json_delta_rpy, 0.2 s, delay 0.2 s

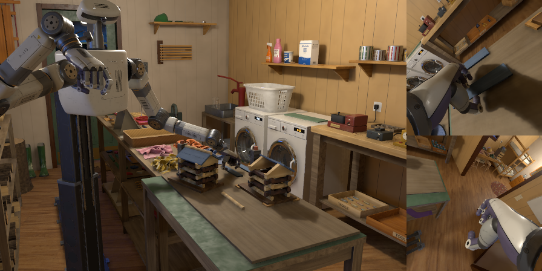R 420 -441 552, 0 0 -100, 100 0 0, 28, tips 16 17 107, 16 77 108, 6 44 74, -10 40 66, -21 39 59. L 466 561 21, 0 1 -100, -63 -78 0, 28, tips 16 -17 106, 16 -77 108, 6 -44 74, -10 -41 66, -22 -39 59. Base. Camera 1161 -1271 685, -42 88 -23, 90 43 0

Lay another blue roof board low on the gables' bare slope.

{"right": {"grip": 0.29}, "left": {"position": {"x": 0.1, "y": -0.1, "z": -4.2}}}
